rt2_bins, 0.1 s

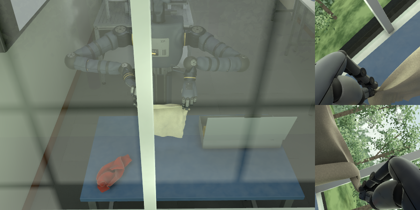R 546 -93 311, 73 -5 -68, 51 71 49, 0, tips 16 42 125, 21 51 126, 5 40 122, -10 43 56, -22 42 51. L 537 154 291, 0 0 -100, -100 6 0, 0, tips 12 -40 125, 24 -46 124, 6 -51 126, -10 -43 56, -22 -41 51. Base. Camera 1820 89 1272, -80 -5 -60, -5 100 -2

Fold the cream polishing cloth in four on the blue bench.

0 128 128 128 116 115 139 255 128 128 128 128 128 128 128 128 128 128 128 128 128 128 128 128 128 128 128 128 128 255 128 128 128 128 128 128 128 128 128 128 128 128 128 128 128 128 128 128
